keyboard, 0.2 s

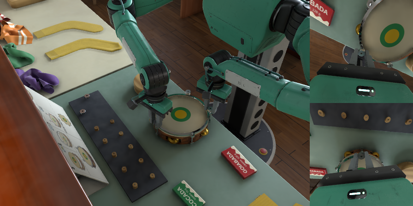R -8 788 696, 1 100 0, -74 1 67, 21. L 193 789 760, 0 100 1, -80 0 60, 21. Base. Camera 877, -1 71 71, 100 1 0

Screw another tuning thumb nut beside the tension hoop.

R> d3 f1 w3 x10 L> d3 f1 w3 x10
